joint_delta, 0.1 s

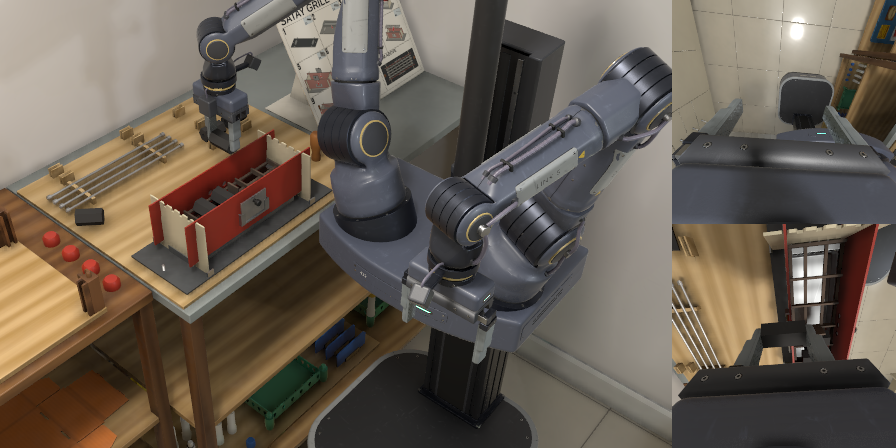R joints 9 -20 -43 122 -30 59 141, 155 -465 179, 0 0 -100, 1 100 0, 54. L joints -11 6 -1 103 -20 76 17, 386 222 276, 0 0 -100, 0 -100 0, 110. Torso joints 528. Base. Camera 1134 625 1178, -59 -48 -64, -64 77 2

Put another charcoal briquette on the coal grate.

R520465602568489510597490 L500500500500500499500500
